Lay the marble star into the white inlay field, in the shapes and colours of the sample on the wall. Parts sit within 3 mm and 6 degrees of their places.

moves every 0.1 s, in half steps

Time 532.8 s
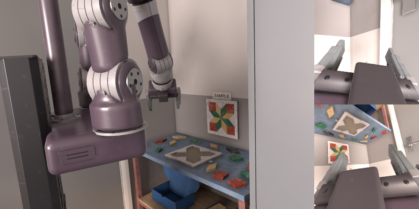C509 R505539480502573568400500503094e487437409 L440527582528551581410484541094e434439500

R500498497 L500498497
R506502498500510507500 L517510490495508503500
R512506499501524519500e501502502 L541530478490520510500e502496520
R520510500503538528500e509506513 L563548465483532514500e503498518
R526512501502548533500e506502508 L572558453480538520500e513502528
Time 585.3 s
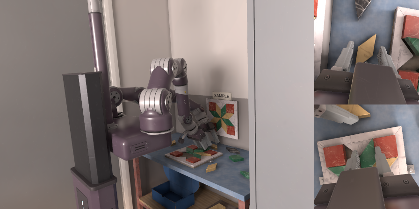C509 R557619577543585532561499421037e523503539 L579622600532584456418501443056e507541594

R497514499 L503508490
R499512498 L502506493
R499504498
hold
hold
hold
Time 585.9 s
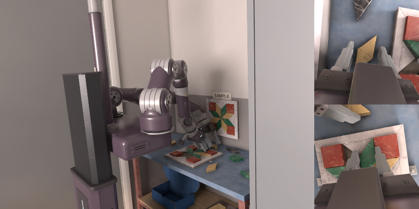C509 R557621577543585532561499421037e523505540 L579623599532584456418501443056e507544593

R499498498500502500510 L497498497500500500460
R499498498500502500508 L497498497500500500460
L497498497500500500460
L497498499500500500490
R499494498 L497494499500500500490
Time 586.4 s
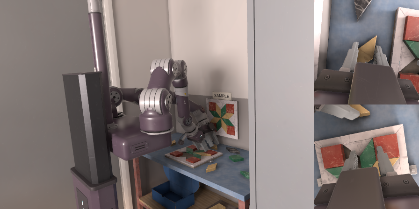C509 R557621577543585532560499420045e523505540 L579623599532584456418501443037e507544593

R499476498 L499474498500500500490
R500458496500502500511 L497452497500498500500
R510464475500516500500 L486446490500490500500
R524482449498530501500 L470452483500480500500
R537492427498538501500 L456466478500476500500
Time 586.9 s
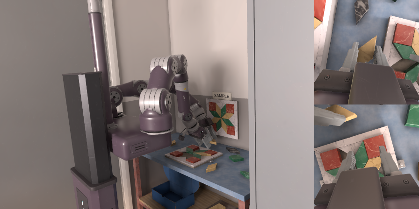C509 R560614570546585525549499413056e523499537 L576613597537584459424501435037e508525593

R545492413499540503500 L446478475501476502500
R546494404499540503500 L443488474501474502500
R545494402498540501500 L443492472499474503500
R545496402500540500500 L441496473498474501500
R548496404500540500500 L442496475498476501500
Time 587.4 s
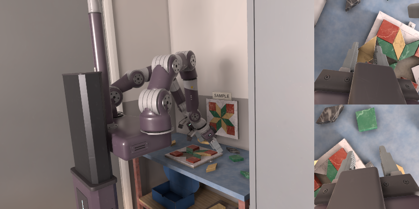C509 R573613546551586507515500401056e532496530 L561611591545583469442501418037e503505590

R545498402498540501500 L442498475500476500500
R546500404498540501500 L443498474501474502500
R545500402499540503500 L443500474501474502500
R545502402501540502500 L443500474498474501500
R543502403500540500500 L442500475500474500500
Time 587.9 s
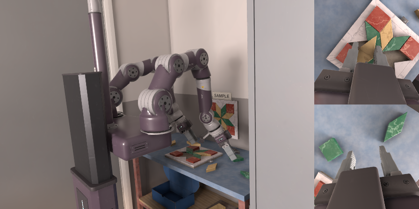C509 R584613521548587490479500402056e543495519 L547611584551583480463500407037e498497586

R542504406498540501500 L442500476500474500500
R538506411498540501500 L447502477500474500500
R535508421500540500500 L454506481500474500500
R525520442500536500500 L465518487500478500500
R516532462500528500500 L476526494500482500500
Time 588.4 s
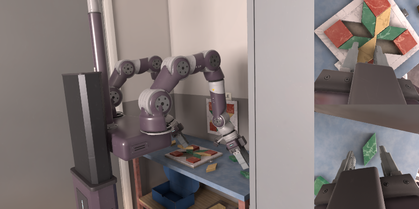C509 R593617502541588474448499415056e554498510 L535614579554583491484501401037e495497581

R506526481500516500500 L489520498500488500500
hold
hold
hold
hold
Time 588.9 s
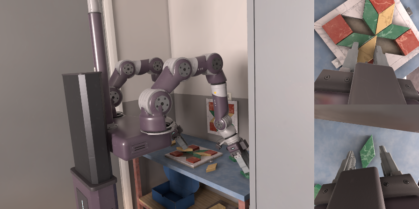C509 R593619500539588472444499417056e556501509 L534616579555583494487501401037e496499580

hold
R499498503 L499500503
hold
R498498501
hold
hold
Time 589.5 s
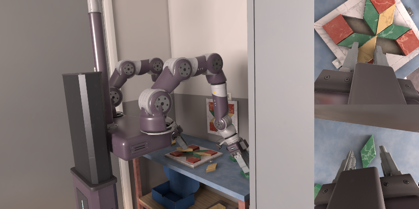C509 R594619501540588472444499417056e556501510 L535616580555583493487500401037e496499580

R501504497500502500500 L499502498
R502510495 L501508497500502500500
R504512492 L499512498
R504512494 L497512499
R505510496 L497512499
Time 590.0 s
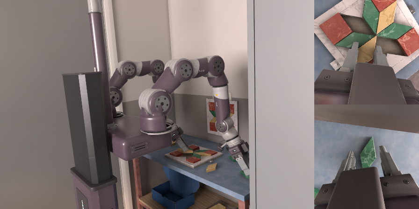C509 R595622500539588472443499418056e557503509 L535618579555584493487500401037e497502581

R502508495 L498512501
R500506496 L498512501
R501504497 L496510501
R500502500
L496500501
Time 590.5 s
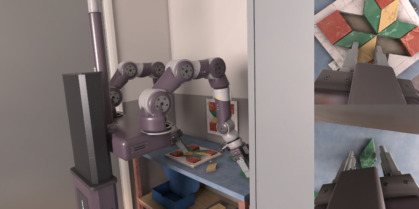C509 R596624499539588472443499418056e559505509 L535621580555583493486501401037e498504581

hold
R497498499
R497498499500500500460 L497500499500500500510
R497498499500500500460 L497500499500500500508
R498498501500500500461
hold
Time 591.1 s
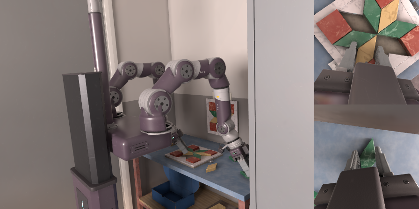C509 R596624499539588472443499418037e559506509 L535622579555583493486501401045e498505581

R498494501 L498494501
R497474499 L498476501
R496454501499498498500 L499458503500498500511
R481448518499486498500 L494464513501488502500
R463454539500472500500 L489480528501480502500
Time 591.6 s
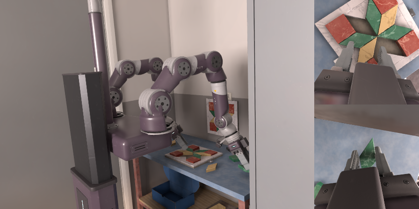C509 R594617501541587474447499415037e555499509 L534615581554584495490501401056e496499580

R447462560500466500500 L484492542498474501500
R437472572500466500500e442472532 L483494553498474501500e493498515
R430482577500466500500 L482496556501474502500e493496526
R428490578501464502500 L482496556501474502500e492496524
R428494578501464502500 L482496556501474502500e487498524
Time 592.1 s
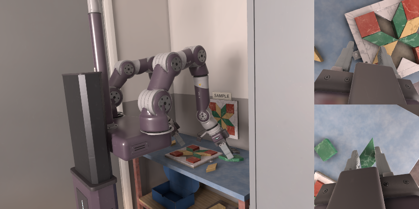C509 R577610521547587489478499402037e541492517 L530614595553584508515500401056e493497586

R428496578501464502500e468498524 L481496554501474502500e484498519
R427496578501464502500 L481496554501474502500
R427498578500464500500 L480498554501472502500
R427500578500464500500 L480500556500474500500
R428500578501464502500 L481498554500474500500
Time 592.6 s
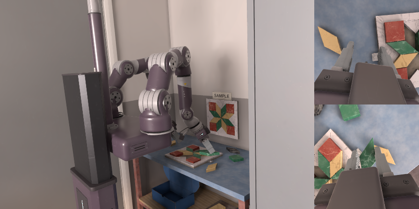C509 R561610539549587502507499400037e526491528 L525614609549585519536499407056e489497592

R427502578501464502500 L481500554501474502500
R427502578501462502500 L481500552501474502500
R427504578501462502500 L481500554501474502500
R428506578503464501500 L481500554501472502500
R433506572503464501500 L482502549501472502500
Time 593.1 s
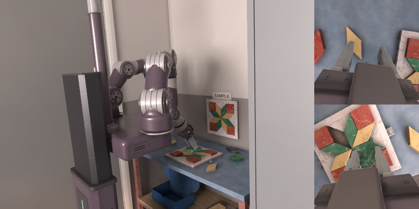C509 R542611559545588518539499408037e512492536 L521614623542586529557499418056e486497597

R440508563501464502500 L484504542501474502500
R453522547500468500500 L488512530501478502500
R469532531500474500500 L492518520500482500500
R484524514501484502500 L496514508500488500500
R495508504 L498504501
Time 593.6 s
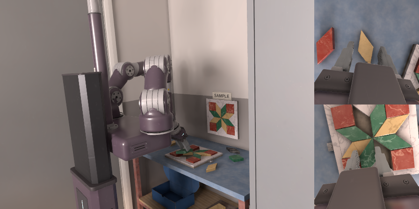C509 R532616571539588528560499420037e507497540 L518618631536586536571499430056e486501599

hold
hold
hold
hold
hold
R500498496 L500496496
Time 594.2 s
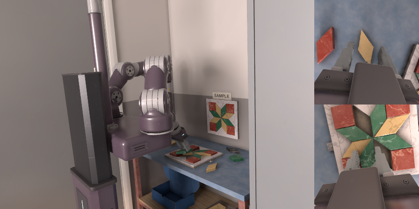C509 R532617571538588528561499420037e507498540 L518618631536586536572499430056e486501599

hold
hold
hold
R499504498 L503506503
R499508498 L507514506
R499512498 L507518506
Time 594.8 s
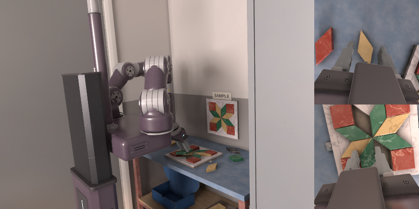C509 R532617570538588528561499420037e507499540 L518619632536586536572500430056e487503600

R499512498 L506514504
R499512498 L505510502
R499512498 L504506500
R500508496 L502504499
hold
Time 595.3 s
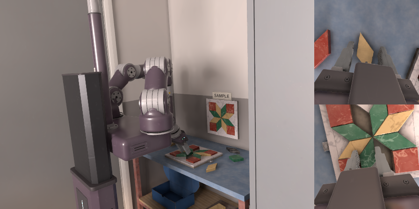C509 R532621570538588528561499420037e507502541 L520623633536586536572499430056e488506600

hold
hold
R499498498
R499498498500500500510 L499498498502500499460
R499498498500500500508 L499498498502500499460
L499498496500500500460
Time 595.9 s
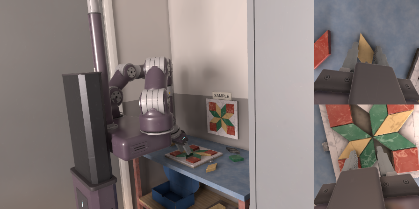C509 R532621570538588528560499420045e507502541 L520623633536586537572500430037e488506600

L499498496500500500490
R499494498 L499494498500500500490
R499474498e498480484 L499474498500500500490
R500458496500500500511 L502454495
R509466479500504500500 L513448478500502500500
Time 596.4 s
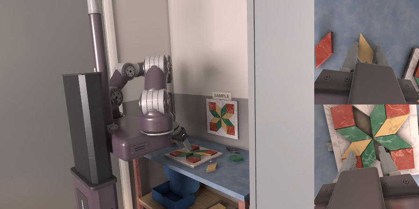C509 R533616570538588528560499420056e507498539 L520617632536586536571500430037e487502599

R522486460500508500500 L525452459500504500500
R534498443500512500500 L540464441500506500500
R542498434501512502500 L550476428500506500500
R545496426499512503500 L554486420500506500500
R544496424498510501500 L554492420500506500500
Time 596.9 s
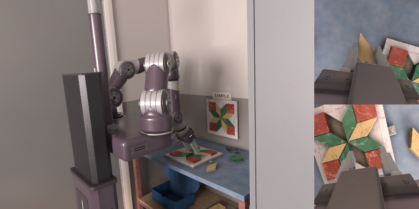C509 R542615554539589524552500415056e514495532 L532610616537586535568500427037e492495586

R543498427499510498500 L551496419500506500500
R542498429499512498500 L549498420500506500500
R543500427498512501500 L552498421499506498500
R544500428498512501500 L553500423497508499500
R539504432500512500500 L548502429498508501500
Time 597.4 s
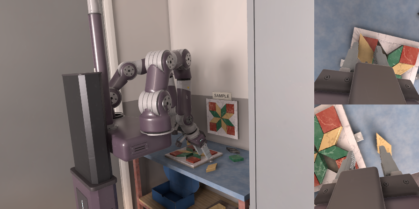C509 R554615536541589520544500410056e526494522 L546610595539586532564500423037e501495571

R534506441499512498500 L542506435500506500500
R525518457497510499500 L530518453499504498500
R515526471498508501500 L519528470499504498500
R505520485 L508520486
L501506497500502500500
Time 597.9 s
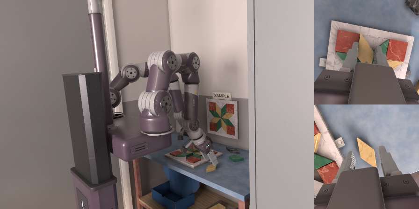C509 R558619527542589517538500407056e534498518 L552615586540586531562499421037e506500564

hold
hold
R500498500
hold
hold
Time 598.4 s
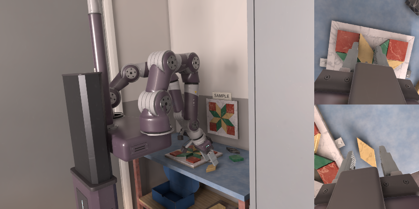C509 R559620527542589517538500407056e534498518 L552615586540586531561500421037e506500564

L496498501
hold
hold
hold
R501506502 L498502501
R505514502 L498506501
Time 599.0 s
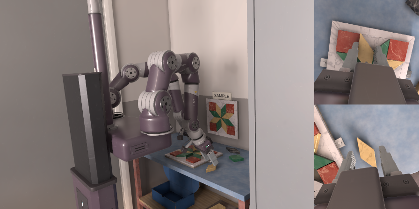C509 R559620528542589517538500407056e534499518 L552616586540586531561500421037e506501564

R506518504 L498510501
R505516502 L500512500
R503512503 L499512498
R503508501 L497512499
hold
